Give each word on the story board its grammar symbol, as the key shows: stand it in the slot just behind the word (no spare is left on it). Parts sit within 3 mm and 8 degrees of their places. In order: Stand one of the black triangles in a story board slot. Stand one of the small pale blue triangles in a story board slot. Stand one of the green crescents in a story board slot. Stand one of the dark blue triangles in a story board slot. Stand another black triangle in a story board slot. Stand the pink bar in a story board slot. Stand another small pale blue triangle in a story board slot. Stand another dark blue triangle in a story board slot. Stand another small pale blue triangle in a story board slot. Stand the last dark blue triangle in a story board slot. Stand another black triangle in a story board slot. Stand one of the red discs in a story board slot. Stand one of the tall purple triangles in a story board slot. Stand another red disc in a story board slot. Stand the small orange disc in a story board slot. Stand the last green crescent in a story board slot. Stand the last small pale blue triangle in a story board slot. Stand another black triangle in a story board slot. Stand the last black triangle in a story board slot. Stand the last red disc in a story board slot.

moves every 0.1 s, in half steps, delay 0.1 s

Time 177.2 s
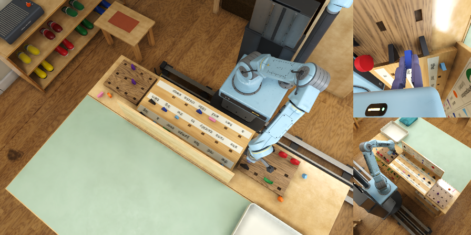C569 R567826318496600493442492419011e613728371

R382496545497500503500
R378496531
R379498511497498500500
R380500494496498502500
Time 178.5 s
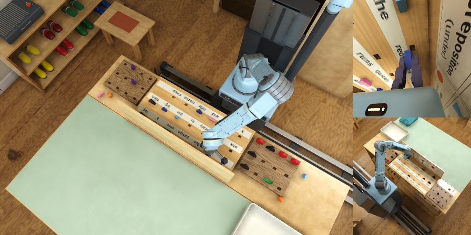C569 R520829326493599490443488419011e581730362

R497508495
R495508493
R495508493
R497508495
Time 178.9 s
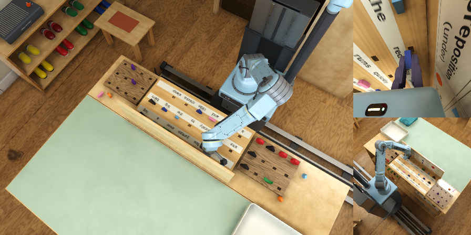C569 R519831325493599490443488419011e581731361

R498508496
R500508497
R500508500
R500510500
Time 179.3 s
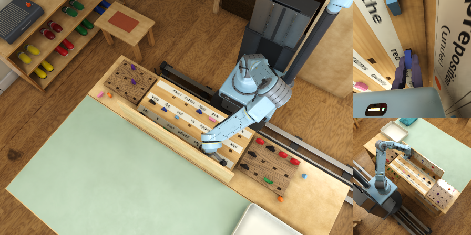C569 R519832324493599490443488419011e580732360

R500512500
R500512500
R498512499
R498512499
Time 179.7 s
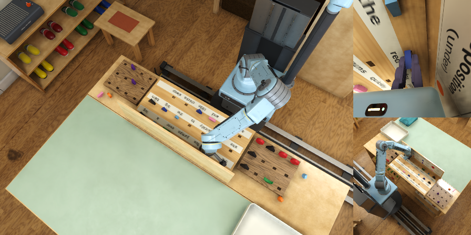C569 R519835324493599490443488419011e580733359

hold
R498506499
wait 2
R500500500500500500500
hold
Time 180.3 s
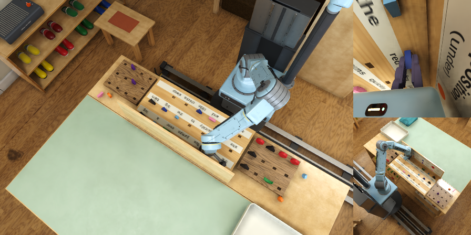C569 R519836324494599490443488419011e579734358

hold
hold
R500500500500500500511
hold
hold
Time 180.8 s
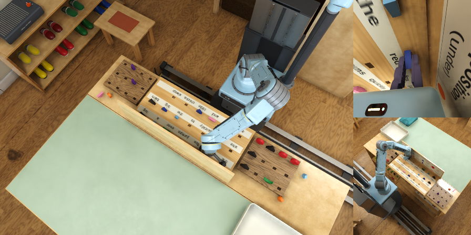C569 R519836324494599490443488419017e579734358

hold
R500500500
R498500499
R497496497500500503500
R497474497
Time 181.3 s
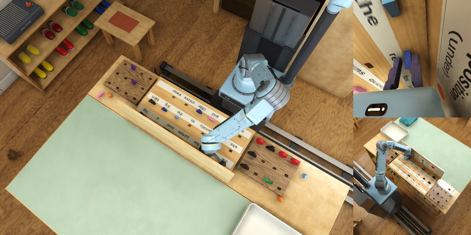C569 R519835324493599490443488419022e579734358

R504450498
R525442492501500498500
R554448482503500497500
R583468473505500497500
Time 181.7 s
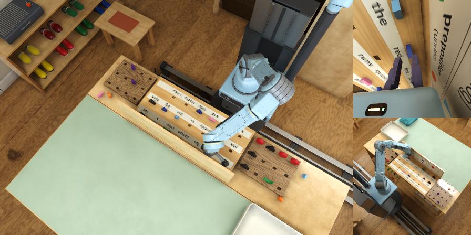C569 R522826322493599491443489418022e583730362

R604486467508500496500
R612496463508500496500
R613494464507500495500
R609494466507500495500
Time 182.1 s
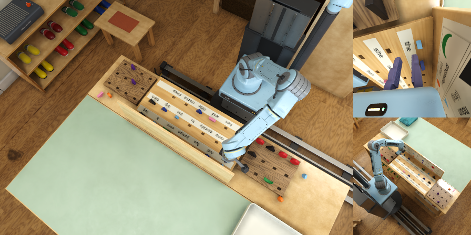C569 R544822315496600496443494418022e597729364

R602498468507500495500e558516502
R572510477505498497500
R537522487
R515518494
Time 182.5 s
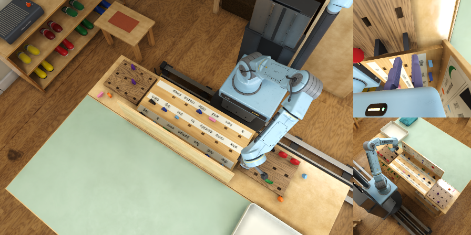C569 R563824309499600500443500418022e609733364

hold
hold
hold
R500516500
R500532500
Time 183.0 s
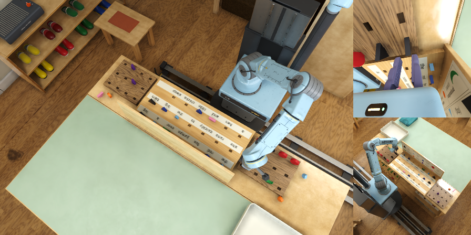C569 R564825309499600500443499418022e610734364

R498540499
R499536502
R500524503
R502514504500502500478
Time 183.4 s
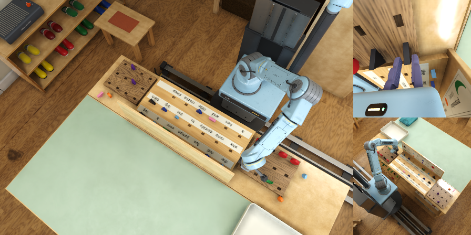C569 R564833309499600500443500418022e609737360

hold
hold
hold
hold
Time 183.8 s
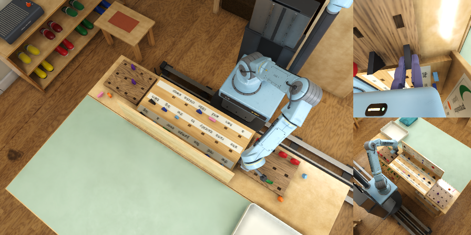C569 R564834310499600500443500418012e610737360

hold
R500494500
R497472500
R488452505
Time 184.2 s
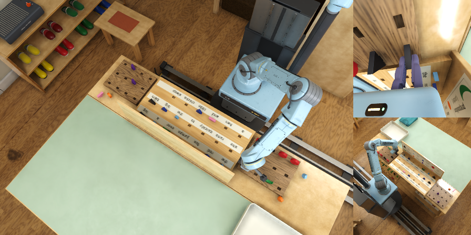C569 R564833310499600500443500418011e609736361

R455456520499500502500
R420474537496500502500
R398488547495500503500
R392492551495500503500
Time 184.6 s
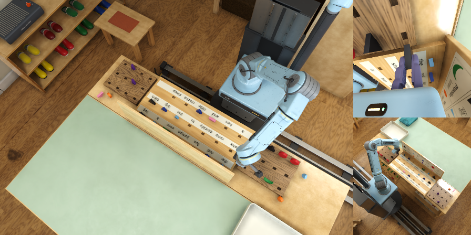C569 R555825314498600499443498418011e604731364

R392496551495500503500e436486501
R392496551495500503500
R392496551496500505500
R391496552496500505500
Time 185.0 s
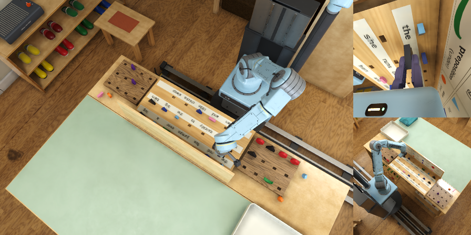C569 R528824326496600494443492418011e586727366

R395496551495500503500
R405498545495500503500
R431510533
R462522518499500502500
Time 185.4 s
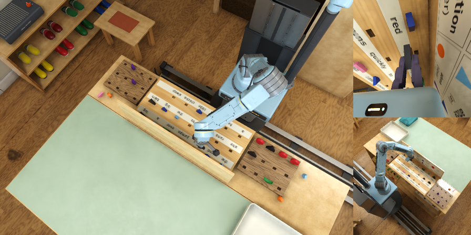C569 R509823336493599491443488418011e574726367

R485518506
R496506502
hold
hold
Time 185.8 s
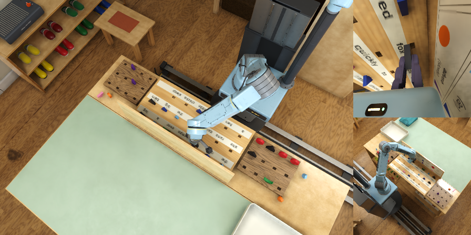C569 R503827338492599490443488418011e569727366

R498502499
R498504496
R497508495
R495508493
R495508493
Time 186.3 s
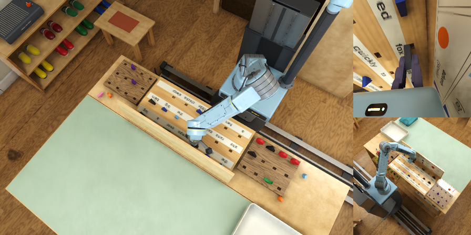C569 R503828338493599490444488418011e568728365

R497506495
R497508495
R497508497
R500510500
